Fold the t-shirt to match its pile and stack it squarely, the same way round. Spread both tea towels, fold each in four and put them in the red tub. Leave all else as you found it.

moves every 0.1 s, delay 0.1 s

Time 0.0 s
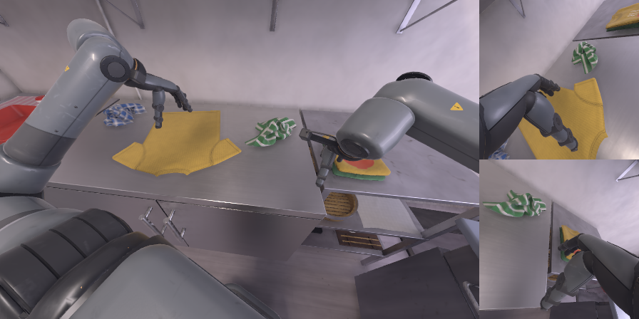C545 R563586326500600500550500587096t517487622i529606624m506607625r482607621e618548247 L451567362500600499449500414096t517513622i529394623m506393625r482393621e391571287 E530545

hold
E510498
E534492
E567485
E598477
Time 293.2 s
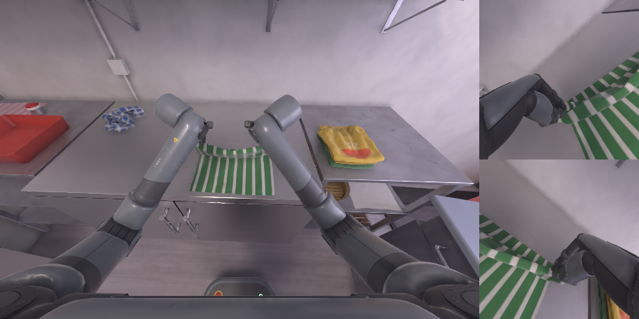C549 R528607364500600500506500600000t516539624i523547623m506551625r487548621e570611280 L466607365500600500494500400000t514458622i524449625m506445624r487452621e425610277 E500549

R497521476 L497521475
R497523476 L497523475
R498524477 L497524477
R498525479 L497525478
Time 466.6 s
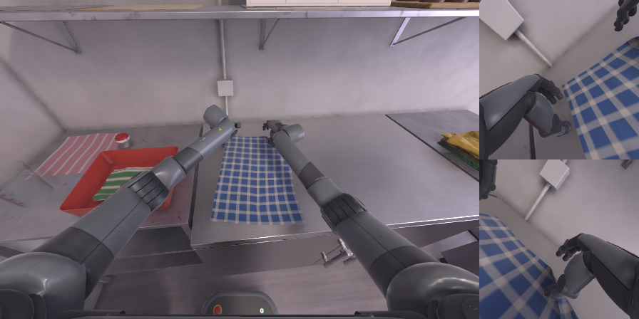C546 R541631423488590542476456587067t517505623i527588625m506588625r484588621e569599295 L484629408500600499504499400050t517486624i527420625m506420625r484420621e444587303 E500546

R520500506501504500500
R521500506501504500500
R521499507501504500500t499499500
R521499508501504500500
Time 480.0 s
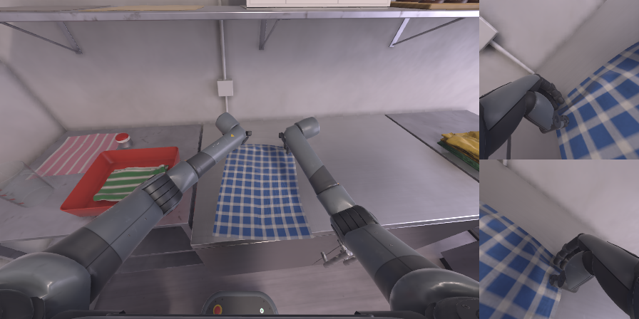C546 R563636401499600499508501600020t517527624i525564625m506564624r486561621e575603289 L498636406500600499492499400022t517474624i525433624m506437624r486436621e453588303 E500546

R500504498t500505500i499495500m500495500 L499502499t500495500i500504500m500505500r500505500
R500504498t500505500i499495500m500495500r500495500 L499502498t500495500i500504500m500505500r500505500
R500504498t500505500i500495500m500495500r501494500 Lt500495500i500504500m500505500r500505500
Rt500506500i500495500m500495500r501494500 Lt500495500i500504501m500505500r500505500
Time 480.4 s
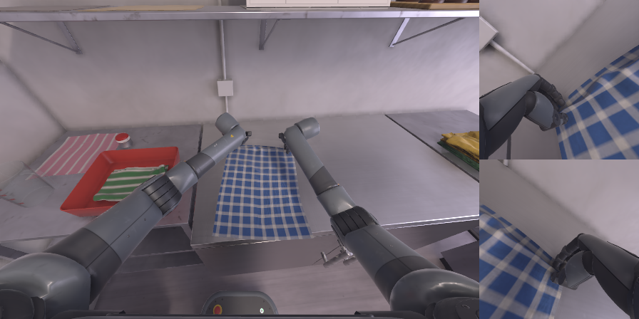C546 R563636400499600499508501600010t517532624i524557625m506558625r487555621e575604289 L498636405500600498492499400013t517470624i525438624m506442625r486442621e452589302 E500546

R501504499t500506500i500495500m500495500r500495500 Lt500494500i500504501m500505500r500505500
Rt500506500i500495499m500495500 Lt500493499i500505500m500506499r500506500
Rt500508500i500495499m500495500 Lt500497499i499507499m500502499r500506500
Rt501510497i499494498m500497499 Li499507500
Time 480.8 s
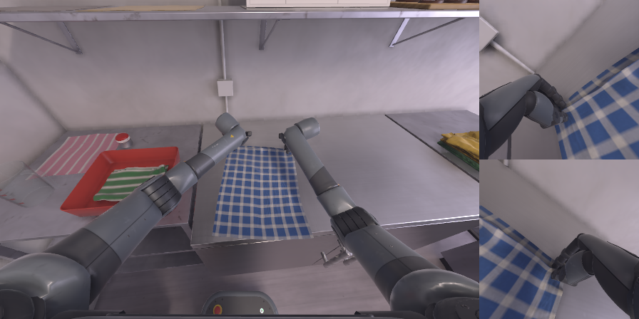C546 R563636400499600499508501600000t517536625i524552625m506552625r487548621e575604289 L498636405500600498492499400007t517468625i524443625m506445626r487449621e452589303 E500546

Rt503524490i499485494m500493496 Li499506500
Rt505537482i498477489m500488494 Li499506499
Rt506540480i498475488m500488494 Lt501484496i499507497m500505498
Lt503471489i499512494m500509496
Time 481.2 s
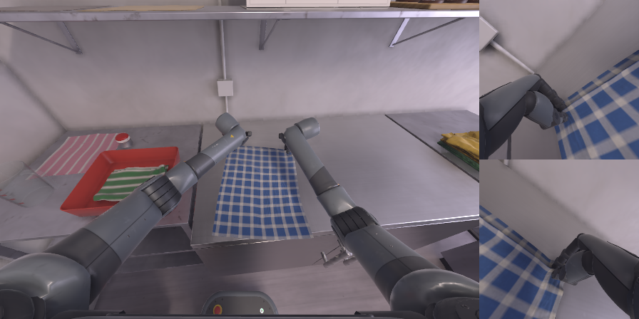C546 R563636400499600499508501600000t516538624i524552625m506551625r487548621e575604289 L498636405500600498492498400004t517468624i524450625m506445625r487453621e452589302 E500546

Lt504463482i499517490m500512494
hold
Lm500510495
Lt505468484
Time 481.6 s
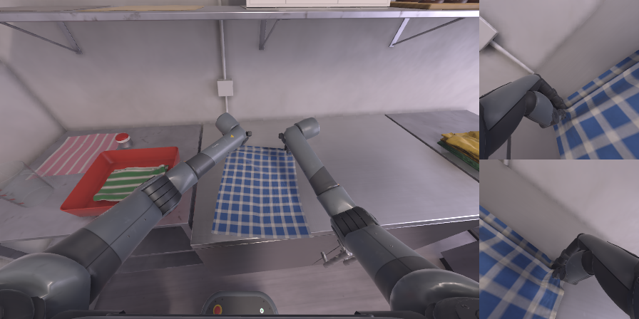C546 R563636400499600499508501600000t515538624i524551625m506551625r487548621e575604289 L498636405500600498492498400000t516461623i524449625m506448624r487453621e452589302 E500546

R501500499 L499499500i498520490e495499501
R501496498 L499495499
R501492498e505498500 L499491498i498521490
R500487497 L499488497
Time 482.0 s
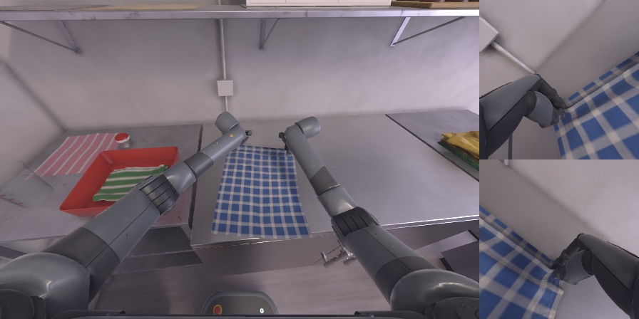C546 R563635399499600498508502600000t515538624i524551625m506551625r487548621e575604288 L498634404500600498492498400000t516461623i524448625m506448624r487453621e450588302 E500546

R500485496 L499486497m500511495
R500486497 L499486497t506468484
R500488498 L499489498
R500491498 L499492499
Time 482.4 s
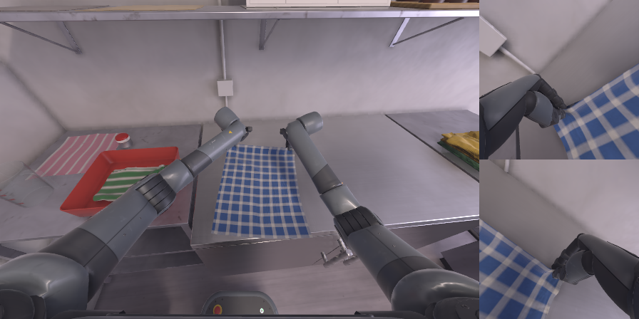C546 R563629398499600498508502600000t515538624i524551625m506551625r487548621e577603288 L498629403500600498492498400000t516461623i524449625m506448625r487453621e448588303 E500546

R500495499 L500495499i498521490
R501498500
hold
hold
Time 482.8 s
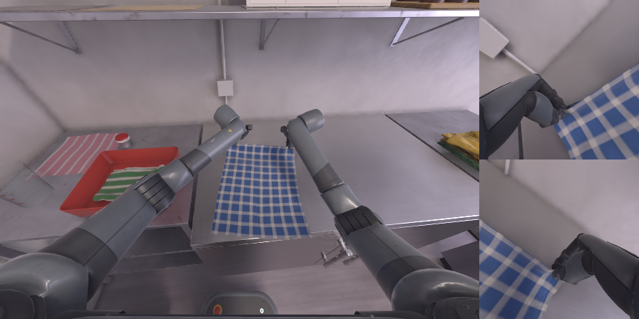C546 R563627397499600498508502600000t515539624i524551625m506551625r487548621e577603289 L498627403500600498492498400000t516461623i524449625m506448625r487453621e448588303 E500546

hold
R500500499
L500499500
R500498498 L500497498
R499494493 L499494493
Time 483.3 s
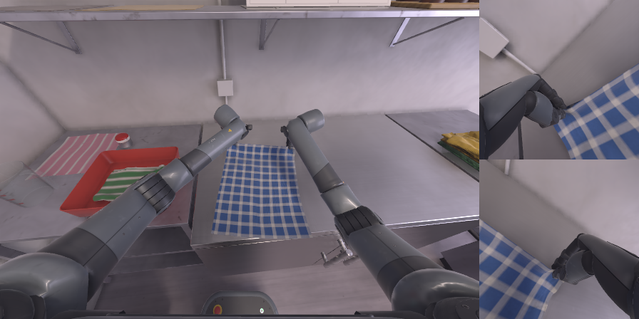C546 R563627397499600498508502600000t515539624i524551625m506551625r487548621e577603288 L498627403500600498492498400000t516461623i524449625m506448625r487453621e448588303 E500546

R498489488 L498490488
R498485484 L497485484
R498483482 L497483481
R497482480 L497482480
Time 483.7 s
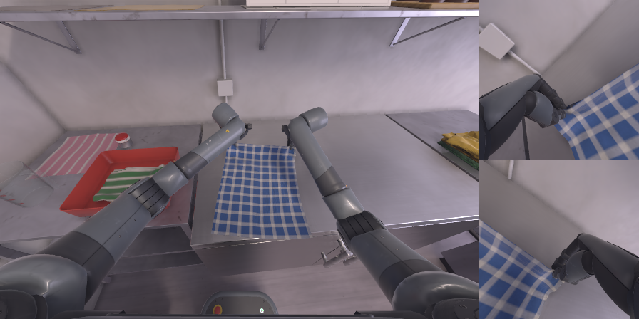C546 R562622392499600499508501600000t515539624i524551625m506551625r487548621e579605286 L497622397500600498492498400000t516461623i524449625m506448625r487453621e444591301 E500546

R497481479 L497481478
R497480477 L497480477
R496479476 L497480476
R496480477499499500500 L497480476500499500500
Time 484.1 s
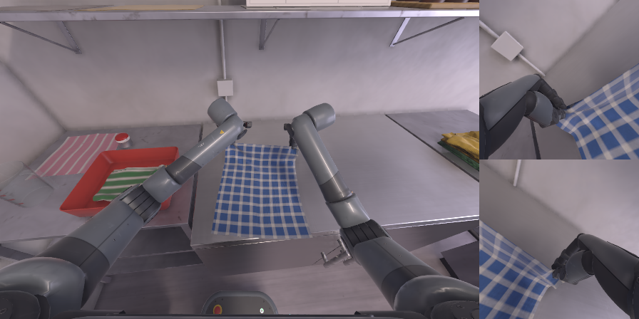C546 R560614382499600499508501600000t515539624i524551625m506551625r487548621e580607282 L496613387500600499492499400000t516461623i524449625m506448625r487453621e438594298 E500546

R496481478 L497481477
R496483480 L497484478e491501497
R497485482 L497485481
R497487485 L497487484
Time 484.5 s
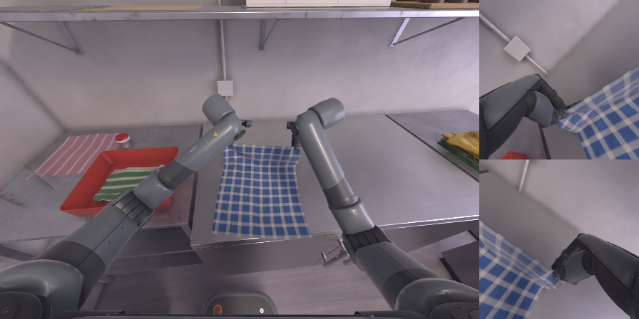C546 R559607374500600498508502600000t515539624i524551625m506551625r487548621e581609280 L494606379500600499493499400000t515461623i524449625m506448625r487453621e434596296 E500546

R497491489 L498491488499500500500
R499496494
L500499499
hold
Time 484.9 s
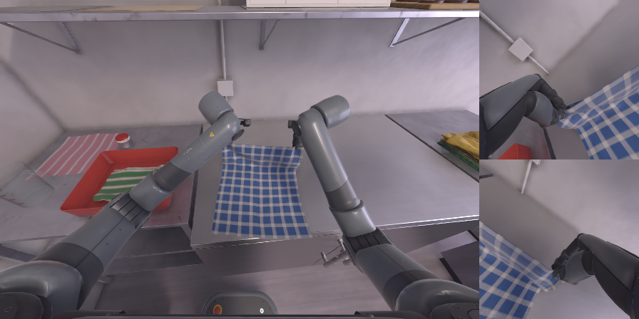C546 R558603369499600498508502600000t515539624i524551625m506551625r487548621e581610279 L493603373500600499493499400000t515461623i524449625m506448625r487453621e432597295 E500546

hold
hold
B498500500
B488500500
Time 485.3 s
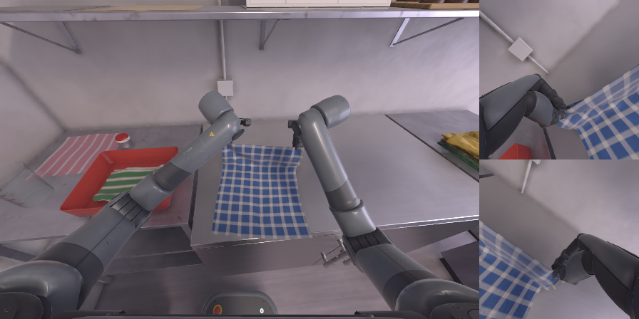C546 R558603368499600498508502600000t515539624i524551625m506551625r487548621e581610279 L493603373500600498493498400000t515461623i524449625m506448625r487453621e432597295 E500546

B472500500
B458500500
Lt506467484 B451500500
B453500500
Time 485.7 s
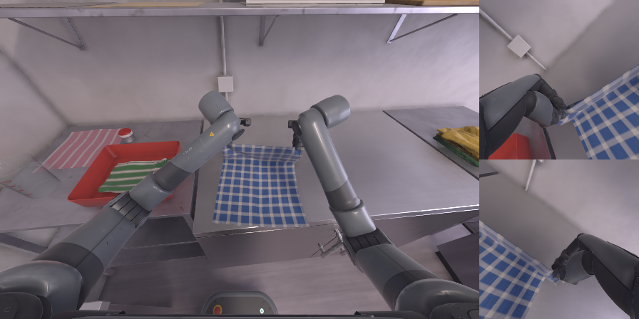C546 R558604368499600497508503600000t515539624i524551625m506551625r487548621e581609279 L493603372500600498493498400000t515461623i524449625m506448625r487453621e432596295 E500546

B461500500
Lm500511494 B475500500
Lt506467483
Li498522489
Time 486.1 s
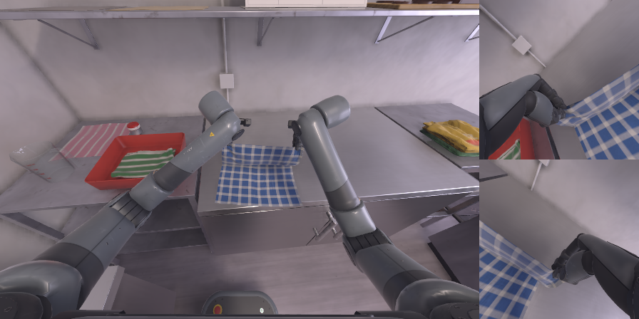C545 R558602369499600499508501600000t515539624i524551625m506551625r487548621e581610281 L493602374500600499493499400000t516461623i524449625m506448625r487453621e432597297 E500546

hold
hold
hold
hold
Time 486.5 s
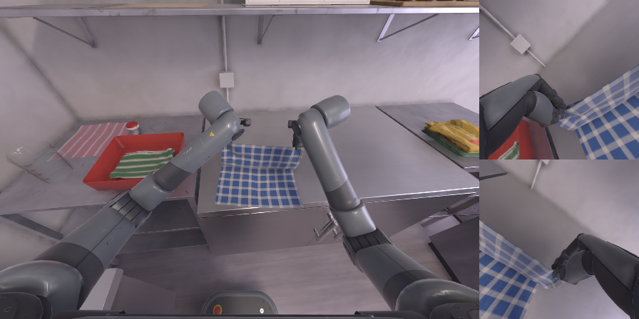C546 R558603368499600498508502600000t515539624i524551625m506551625r487548621e581610278 L493603373500600498493498400000t515461623i524449625m506448625r487453621e432597294 E500546

hold
hold
hold
hold
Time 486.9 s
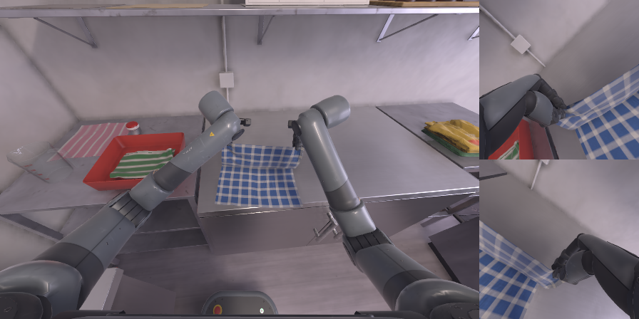C546 R558603368499600498508502600000t515539624i524551625m506551625r487548621e581610279 L493603373500600498493498400000t515461623i524449625m506448625r487453621e432597295 E500546

hold
hold
hold
hold
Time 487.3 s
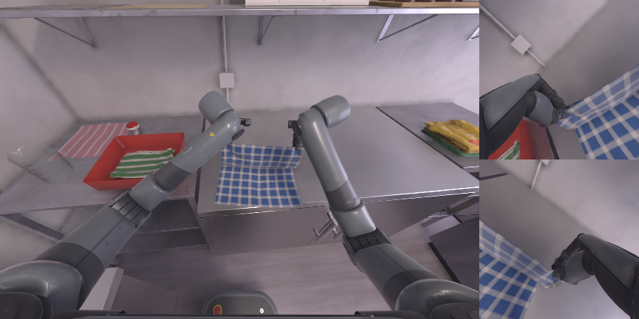C546 R558603369499600498508502600000t515539624i524551625m506551625r487548621e581610279 L493603373500600498493498400000t515461623i524449625m506448625r487453621e432597295 E500546

R499505494 L499505494
R498511489 L498511488
R497515485 L497516484
R496517483 L497517482
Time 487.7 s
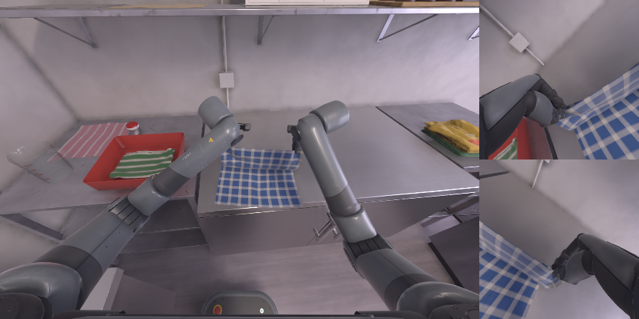C546 R558605366499600498508502600000t515539624i524551625m506551625r487548621e581611276 L493605371500600498492498400000t515461623i524449625m506448625r487453621e431599293 E500546

R496519481500499500500 L497520480
R496519480 L496521479
R496520479 L496521479499499500500
R496519480 L496519479
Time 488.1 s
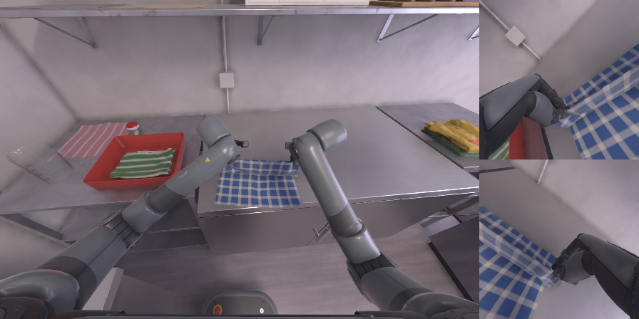C546 R556613358500600498507502600000t515539624i524551625m506551625r487548621e582617267 L491614363500600498493498400000t515461623i524449625m506448625r487453621e427605285 E500546

R496518481 L497518480
R496517482 L498517481
R497515484 L498515483
R498513485 L497513485
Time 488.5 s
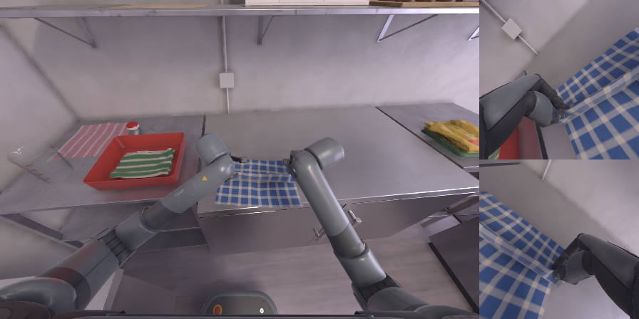C546 R555621350500600498507502600000t515539624i524551625m506551625r487548621e583621256 L490621354501600498494498400000t515461623i524449625m506448625r487453621e423610278 E500546

R498510488499499500500 L497510488
R498507491 L499508490
R499504495 L500504494
hold
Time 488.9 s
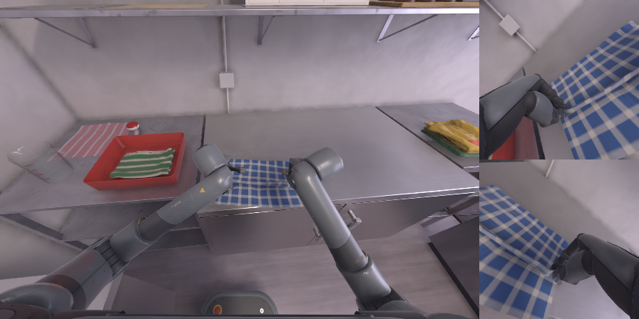C546 R554626344500600498506502600000t515539624i524551625m506551625r487548621e583622250 L489626348500600498494498400000t515461623i524449625m506448625r487453621e421612272 E500546

L500500500
R500500500
hold
R500500499 L500500500
R500502497 L500502498
R500505496 L500505495
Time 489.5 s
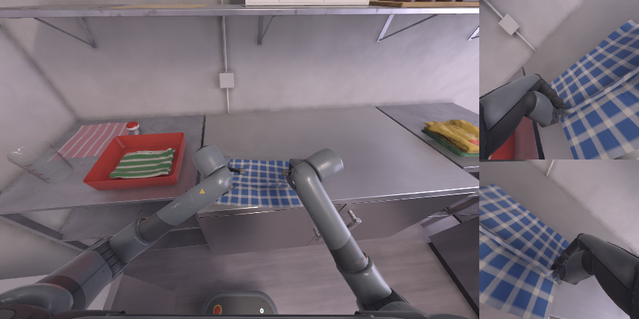C546 R554626344500600497506503600000t515539624i524551625m506551625r487548621e583622249 L489627348500600498494498400000t515461623i524449625m506448625r487453621e421613272 E500546

R500507494 L500507493
R500509492501500500500 L500509492
R500509492 L500509491e495501494
R500509492 L500509491
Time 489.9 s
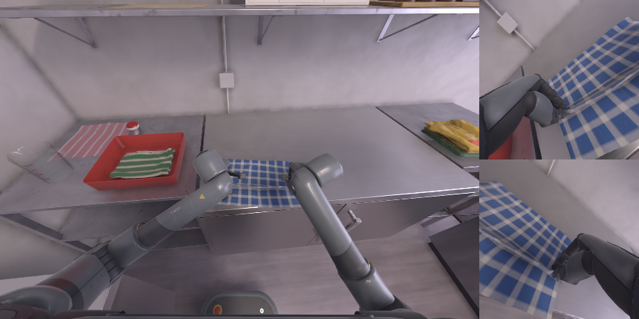C546 R554630341500600498506502600000t515539624i524551625m506551625r487548621e583623245 L489630345501600498494498400000t515461623i524449625m506448625r487453621e420614269 E500546

R500508494 L500508493
R500506495 L500507495
R500503497 L500503497
hold
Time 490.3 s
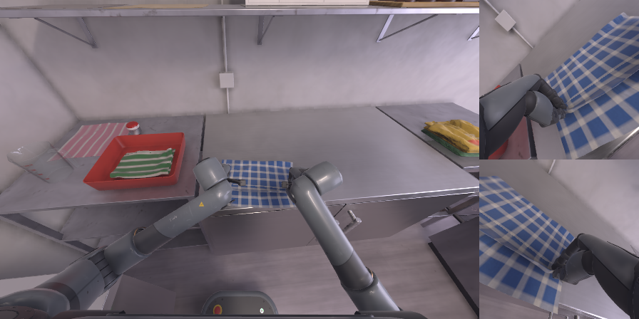C546 R554633339500600498506502600000t515539624i524551625m506551625r487548621e584623241 L489633342501600498494498400000t515461623i524449625m506448625r487453621e418614267 E500546

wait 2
L500501500
Rt507537481i498478489 Lt506468484i498521490r500499500
Rt505527488i499487494m500495496r500505500 Lt504477490i499513494m500505496r500495500
Rt503505496i500505500m500507499r499510500 Lt502497498i500497499m500493499r499490500
Rt502489499i501514500m500514500r498521502 Lt501511500i501486500m500488499r498479502
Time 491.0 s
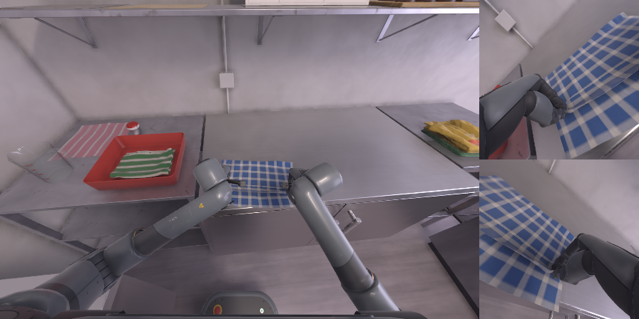C546 R554633339500600498506502600000t515539624i524551625m506551625r487548621e584623240 L489633342500600498494498400000t515461623i524449625m506448625r487452621e418614267 E500546

Rt502486500i502516500m500515500r499515501 Lt502515501i502484501m500486500r499485500
Rt501484501i501514499m500512500r499510499 Lt501515502i501485500r499490499
Rt500493501i501506500m500505500 Lt500507501i501494500m500495501
Ri500501500m500501500r500501499 Lt500501500i500499499m500499500
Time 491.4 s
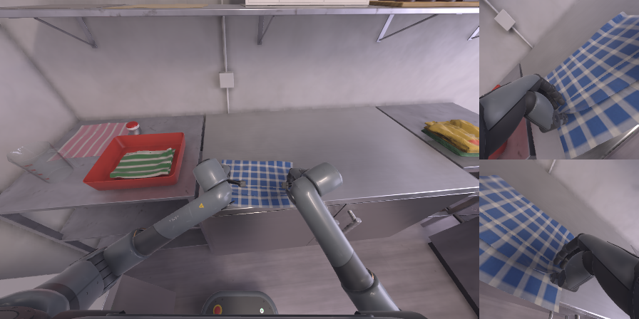C546 R554633338500600498506502600023t517528623i525566625m506567624r486567622e584623240 L489633342500600498494498400023t517473623i525433625m506433624r486434621e418614266 E500546

Rt500501500 L500500500
Li500501500
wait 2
R500497500t500499500i500501500m500501500r500501500 L500496500t500501500i500499500m500499500r500499500
R500493500t500497500i500503500m500503500r500503500 L500493500t500503500i500497500m500497500r500497500
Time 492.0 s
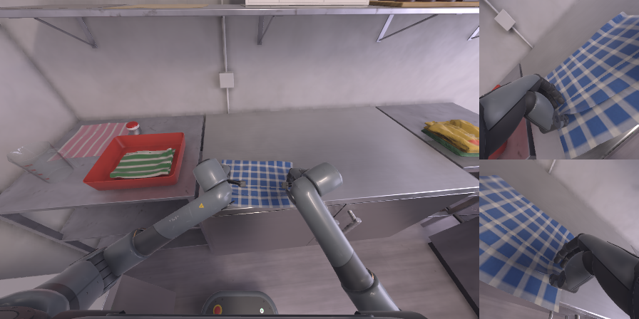C546 R554633338500600498506502600025t517526624i525567625m506568624r486568621e584623240 L489633342500600498494498400025t517474623i525433625m506432624r486432621e418614266 E500546

R500490500 L500490500
R500490500 L500490500
R500490500t500497500i500503500m500502500r500503500 L500489500t500503500i500497500m500498500r500497500
R500490500m500502500 L501489500m500498500
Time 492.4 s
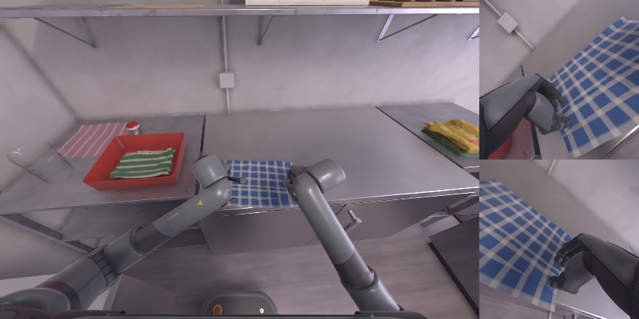C546 R554629339500600498506502600031t517523624i526570625m506571624r485570621e584623242 L489629342500600498494498400030t517477623i526430625m506429624r485430621e419614268 E500546

R500490500t500496500i500504500m500504500r500504500 L501490500t500504500i500496500m500496500r500496500
R500491501t500498500i500502500m500502500r500502500 L500492501501500501500t500502500i500498500m500498500r500498500
R499492506502498500500t500496500i500504500m500504500r500504500 L501493507503500500500t500505500i500496500m500496500r500496500
R497493513504497500500t500498500i500502500m500502500r500502500 L503493513504501500500t500502500i500498500m500498500r500498500
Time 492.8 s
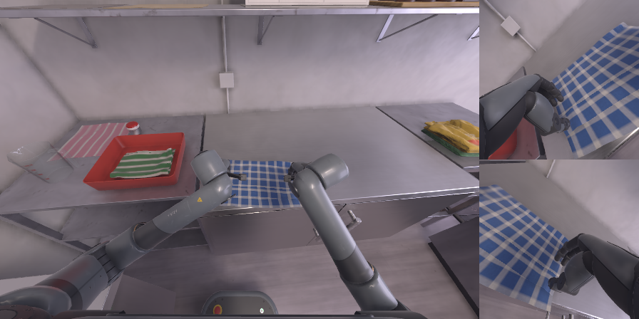C546 R554625339500600498506502600038t517520624i526574625m506574625r485574621e583623245 L489625342500600499494499400037t517480623i526426625m506426624r485426621e420613270 E500546

R495494522505496500500t500495500i500505500m500505500r500505500 L506494522505501500500t500505500i500496500m500495500r500495500
R494495529506496500500t500498500i500501500m500502500r500502500 L508495529505501500500t500502500i500498500m500498500r500498500
R494496533505496500500t500494500i500505500m500505500r500505500 L509495533505501499500t500505500i500495500m500495500r500495500
R493497535505496500500t500498500i500502500m500502500r500502500 L509496535505501499500t500502500i500498500m500498500r500498500
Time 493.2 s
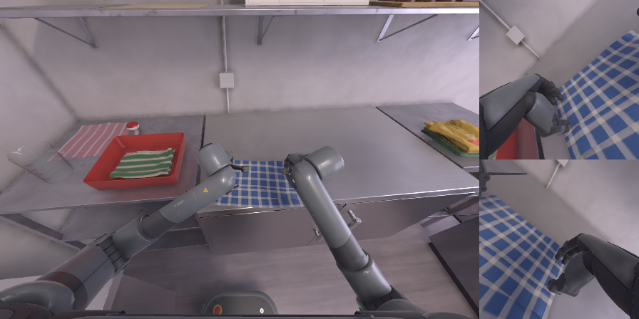C546 R552622349500600506500494600045t517516624i526578625m506578625r485578621e583622250 L492622353500600506493506400045t517484623i526422625m506422624r485422621e422612274 E500546

R493498533506496500500t500495500i500505500m500505500r500505500 L508498532505500499500t500505500i500495500m500495500r500495500
R494499528505496500500t500498500i500502500m500502500r500502500 L507499528505500500500t500502500i500498500m500498500r500498500e506492513
R494501524505497500500t500495500i500504500m500504500r500504500 L507501525505501500500t500505500i500496500m500496500r500496500
R495503523505497501500t500498500i500502500m500502500r500502500 L506503523505501499500t500502500i500498500m500498500r500498500
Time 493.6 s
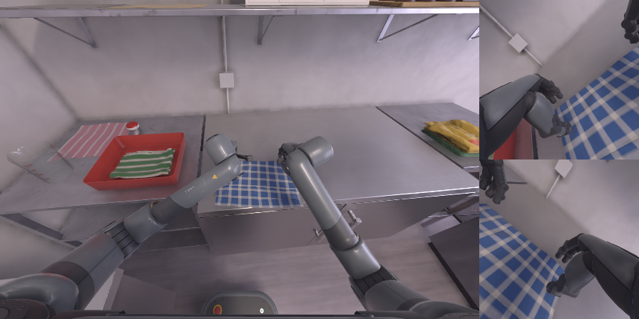C546 R549622363499599513494487599054t517512624i527582625m506582625r484582621e582620260 L496622367501599513492513401053t517488623i527418625m506418624r484418621e426608281 E500546

R496504522504497501500t500496500i500504500m500504500r500504500 L505504521505501499500t500504500i500496500m500496500r500496500
R496505521504497500500t500498500i500502500m500502500r500502500 L505505520504500500500t500502500i500498500m500498500r500498500
R496506518504497500500t500497500i500503500m500503500r500503500 L505506519504500500500t500503500i500497500m500497500r500497500
R497507517504498501500t500497500 L505507517504501499500t500503500
